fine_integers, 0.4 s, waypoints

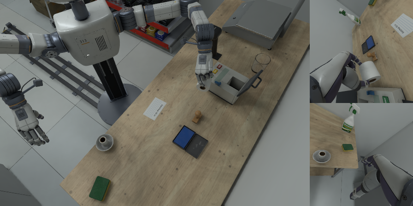R 534 -325 244, 0 0 -100, 100 0 0, 96, tips 15 -12 123, 21 106 124, 4 106 125, -13 107 122, -28 104 102. L 574 426 178, 24 24 -94, -72 70 -1, 35, tips 15 -12 125, 16 -79 126, 6 -45 63, -10 -42 56, -22 -42 51. Base. Camera 1048 24 1008, -48 14 -87, 40 91 -8
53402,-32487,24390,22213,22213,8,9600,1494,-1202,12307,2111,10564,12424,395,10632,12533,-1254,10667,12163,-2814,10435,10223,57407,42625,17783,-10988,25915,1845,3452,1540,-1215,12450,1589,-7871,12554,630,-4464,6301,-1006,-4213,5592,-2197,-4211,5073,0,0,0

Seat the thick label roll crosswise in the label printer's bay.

53380,-32497,24361,22222,22212,0,9600,1492,-1200,12307,2113,10562,12425,393,10631,12533,-1256,10666,12164,-2815,10434,10224,59787,51351,20874,-8438,26780,1469,1943,1740,-4296,11758,1848,-4927,11762,630,-4466,6292,-1053,-4164,5653,-2160,-4212,5058,-20,-11,4
